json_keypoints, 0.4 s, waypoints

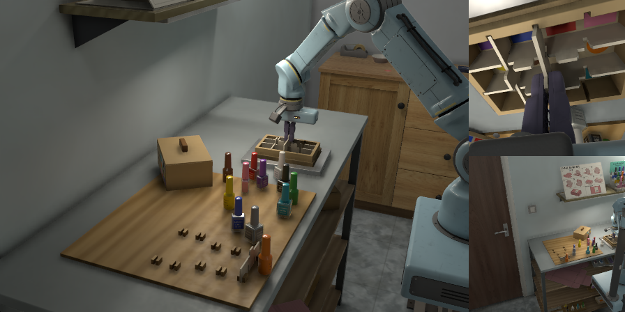R 559 -239 69, 0 0 -100, -100 -3 0, 2. Base. Camera 186 1133 634, 34 -85 -41, -93 -37 2
{"arm": {"points": [558.9, -239.3, 188.7, 569.7, -238.4, 68.6, 547.3, -239.2, 68.7]}, "base": [0.0, 0.0, 0.000]}

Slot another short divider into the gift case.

{"arm": {"points": [558.8, -239.3, 176.1, 568.3, -238.4, 56.0, 548.4, -239.2, 56.1]}, "base": [0.0, 0.1, 0.000]}
